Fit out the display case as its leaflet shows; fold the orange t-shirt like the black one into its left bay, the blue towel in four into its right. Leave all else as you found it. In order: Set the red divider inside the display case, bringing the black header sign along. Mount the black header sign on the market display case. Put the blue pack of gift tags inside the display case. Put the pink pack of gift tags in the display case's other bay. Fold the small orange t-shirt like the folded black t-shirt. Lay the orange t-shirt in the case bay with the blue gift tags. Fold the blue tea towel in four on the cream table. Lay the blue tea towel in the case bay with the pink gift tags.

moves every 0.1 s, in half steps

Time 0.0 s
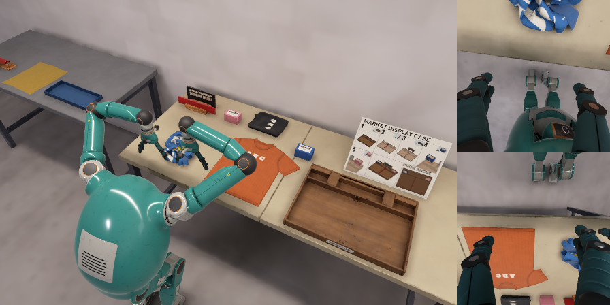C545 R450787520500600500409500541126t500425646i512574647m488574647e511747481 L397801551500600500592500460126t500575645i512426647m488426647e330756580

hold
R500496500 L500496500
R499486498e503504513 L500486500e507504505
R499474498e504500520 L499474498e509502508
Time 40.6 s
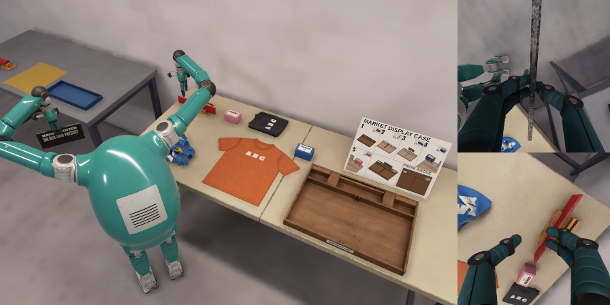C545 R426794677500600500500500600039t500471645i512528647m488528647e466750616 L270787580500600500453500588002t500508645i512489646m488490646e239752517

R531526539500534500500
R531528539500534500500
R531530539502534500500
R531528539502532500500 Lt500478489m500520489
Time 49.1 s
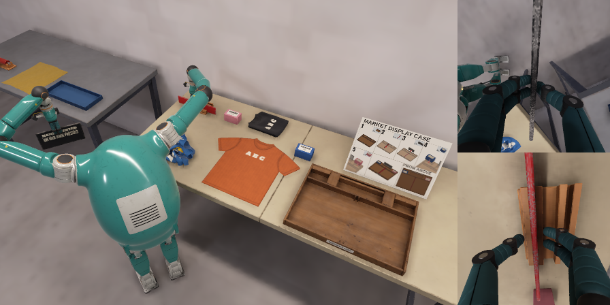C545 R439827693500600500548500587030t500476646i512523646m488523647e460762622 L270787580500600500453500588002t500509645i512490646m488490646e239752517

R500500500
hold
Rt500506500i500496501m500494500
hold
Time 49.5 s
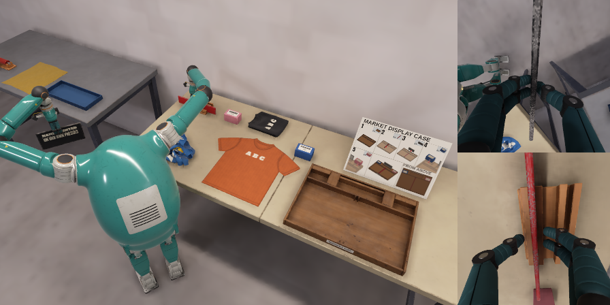C545 R439827693500600500548500587028t500477646i512523647m488522647e460762622 L270787580500600500453500588002t500509645i512490646m488490646e239752517

Rt500506500i500495500m500494500
Rt500506500i500494500m500494500
Rt500506500i500494500m500494500
Rt500506500i500494500m500494500
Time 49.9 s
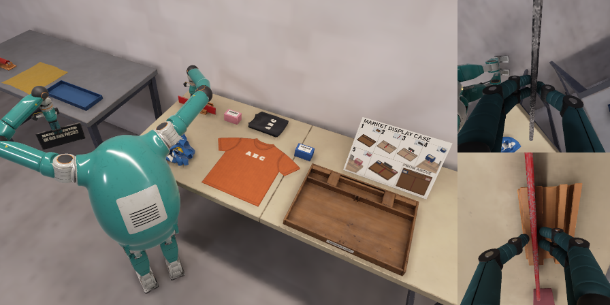C545 R439827693500600500548500587013t500485646i512516647m488515647e460762622 L270787580500600500453500588002t500509645i512490646m488490646e239752517

Rt500506500i500494500m500494500
Rt500506500i500494500m500494500
Rt500501499i500494499m500498499
Rt500502499i500498499m500497499
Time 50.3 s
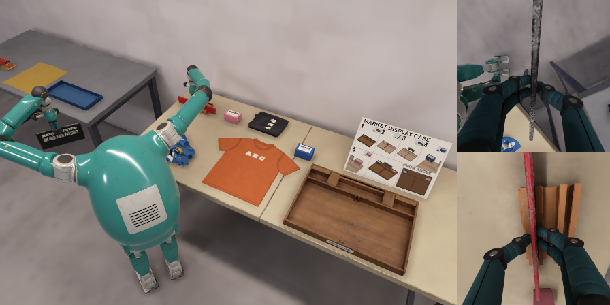C545 R439827693500600500548500587005t500489646i512511648m488511648e460762622 L270787580500600500453500588002t500509645i512490646m488490646e239752517

Rt500512494i500492496m500490495
Rt500522489i500486493m500483493
Rt500528484i500480490m500478489
Rt500526485
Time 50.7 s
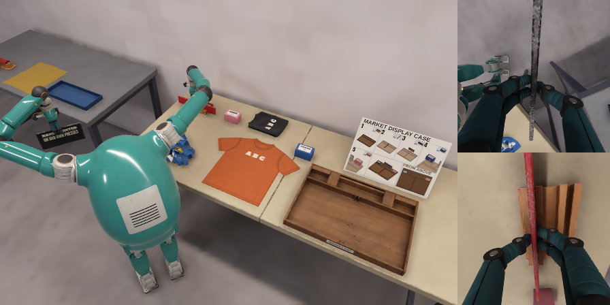C545 R439828693500600500548500587002t500491645i512510646m488510647e460762622 L270787580500600500453500588002t500509645i512490646m488490646e239752517

hold
hold
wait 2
R500484500
R500470500
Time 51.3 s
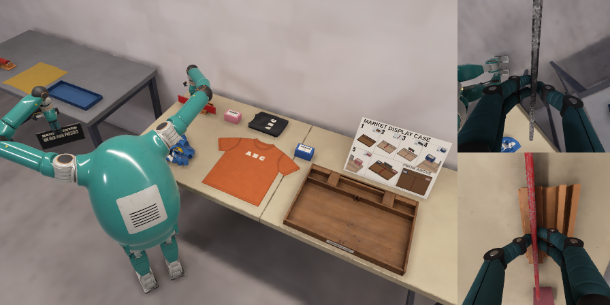C545 R439827693500600500548500588002t500491645i512510646m488510647e460762622 L270787580500600500453500588002t500509645i512490646m488490646e239752517

R500464500
R500464500
R498464498
R498464496
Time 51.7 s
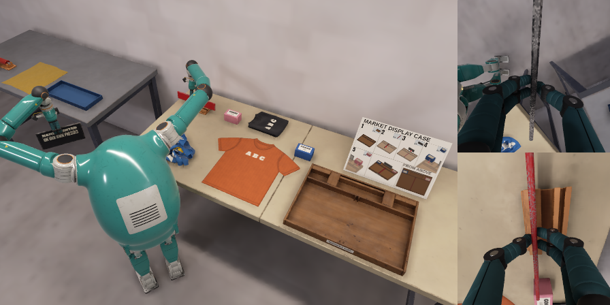C545 R439819693500600500548500588002t500491645i512510646m488510647e460759622 L270787580500600500453500588002t500509645i512490646m488490646e239752517

R498464496
R499468494
R500480496 Li500519491m500519490
hold
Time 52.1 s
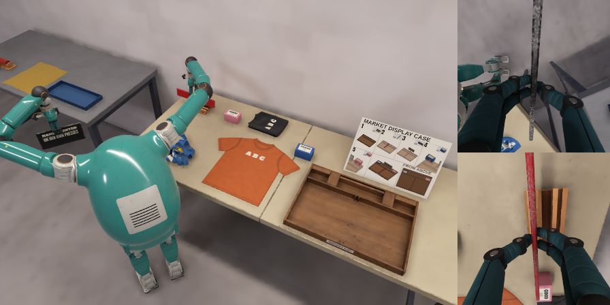C545 R439812692500600500548500588002t500491645i512510646m488510647e461757621 L270787580500600500453500588002t500509645i512490646m488490646e239752517

R498500500
hold
hold
hold
R484490488500486500500
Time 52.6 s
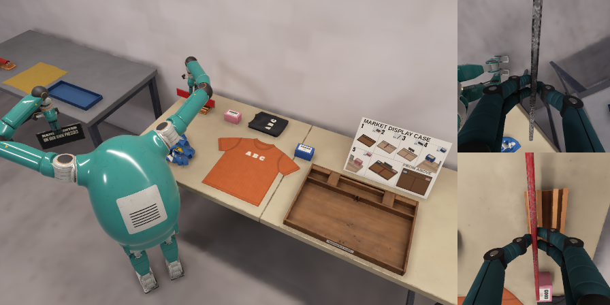C545 R439812692500600500548500588002t500491645i512510646m488510647e461757621 L270787580500600500453500588002t500509645i512489646m488490646e239752517

R469482475500470500500
R462478470500466500500
R464478470500466500500
R462478472500466500500e505482491
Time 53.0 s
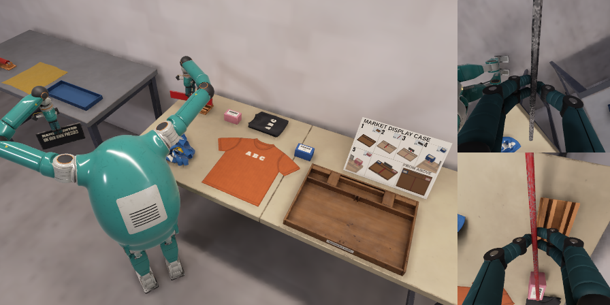C545 R432808686500600500527499596002t500491645i512510646m488510647e463755619 L270787580500600500453500588002t500509645i512489646m488490646e239752517

R460478470500466500500
R460480470498466500500
R460480470498466500500
R458482471498466500500
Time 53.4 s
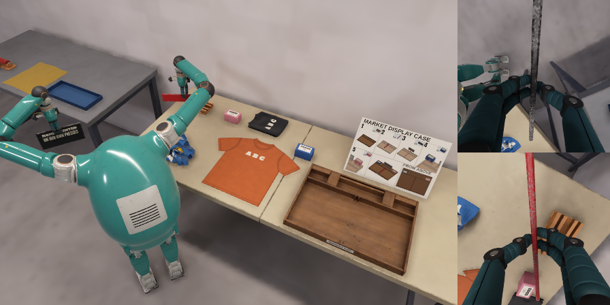C545 R423804679501600500501500600002t500491645i512510646m488510647e464753618 L270787580500600500453500588002t500509645i512489646m488490646e239752517

R458484469500466500500
R458486469500466500500
R458486469500468502500
R456488469498466502500
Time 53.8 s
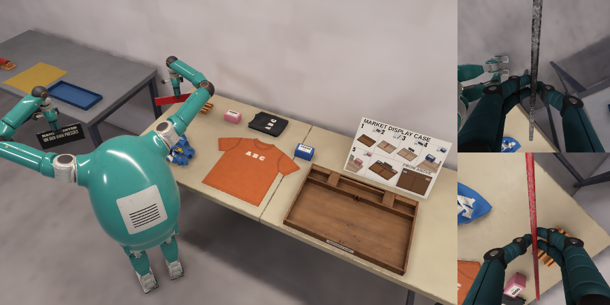C545 R414801673500600501476499597002t500491645i512510646m488510647e463752618 L270787580500600500453500588002t500509645i512489646m488490646e239752517

R456490467498466500500
R454490467500466500500
R454492467500466500500
R454494467498466500500
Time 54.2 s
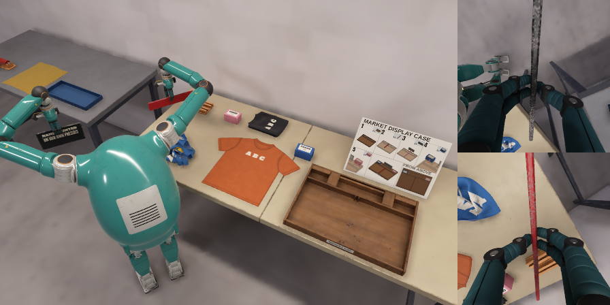C545 R404799665500600501452500588002t500491645i512510646m488510647e461751620 L270787580500600500453500588002t500509645i512489646m488490646e239752517

R454494467498468500500
R452492467500468500500
R452492465500466500500e479492511
R452494465500466502500
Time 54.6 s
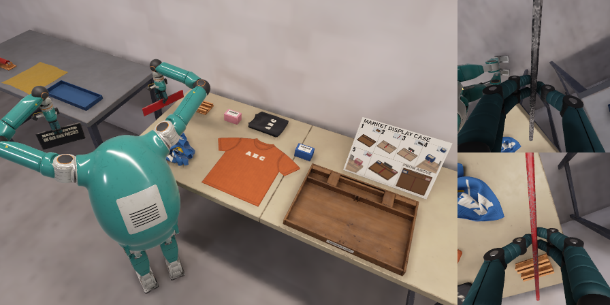C545 R394798658501600500431500573002t500491645i512510646m488510647e457751622 L270787580500600500453500588002t500509645i512489646m488490646e239752517

R452494465498466502500
R450496466498466500500
R448494466500466500500
R447494464500466500500
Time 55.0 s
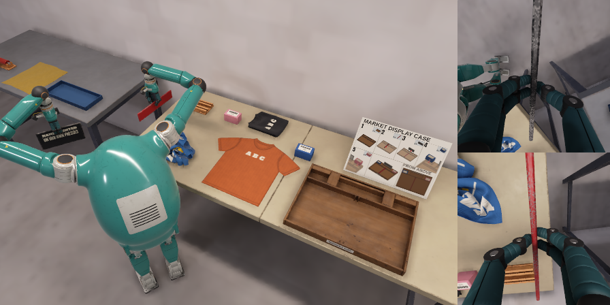C545 R383797650500600500415500553002t500491645i512510646m488510647e451751625 L270787580500600500453500588002t500509645i512489646m488490646e239752517

R449494464500466500500
R449496464500468500500
R447496464500468500500e461492513
R445496464500466500500e457494513
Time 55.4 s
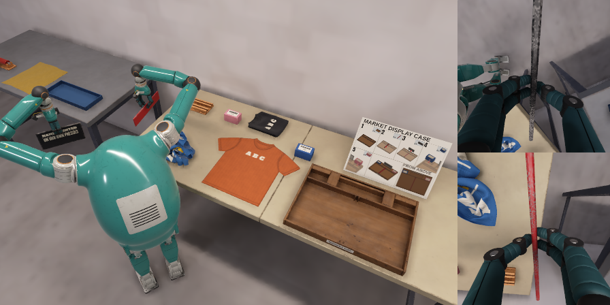C545 R372796642500600500404500530002t500491645i512510646m488510647e443751628 L270787580500600500453500588002t500509645i512489646m488490646e239752517

R445496464498466500500e455498513
R445496462498466500500
R445494462500466502500
R445498462500466502500
